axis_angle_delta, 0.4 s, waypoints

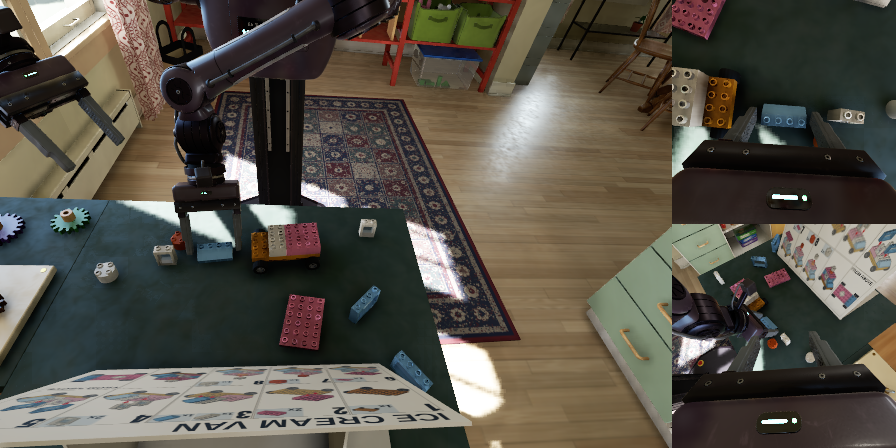R 491 -238 227, 35 62 -70, 87 -50 0, 70. L 499 -92 23, 49 7 -87, 14 -99 0, 77. Base. Camera 942 61 553, -69 12 -72, 6 99 10

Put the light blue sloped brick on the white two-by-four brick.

right position: 0.0 0.0 0.0
left position: 0.1 0.0 -0.1; rotation: 0.79 0.09 0.61 0.1; gripper: 5.3
base: 0.0 0.0 0.0
